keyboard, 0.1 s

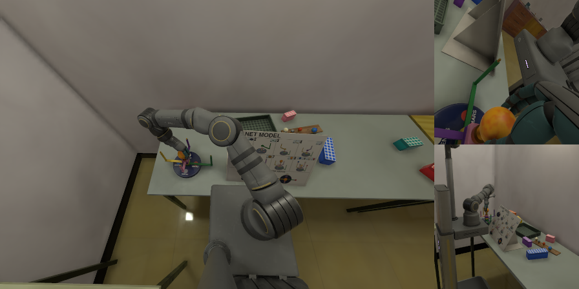R -162 610 321, 0 100 1, 82 0 -57, 44, tips 12 10 105, 18 67 105, 3 67 106. Base. Camera 752, 0 86 52, 100 0 0

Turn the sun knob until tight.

> f1 q11 z6 thumb 0 -3 0 index 0 3 0 middle 0 3 0
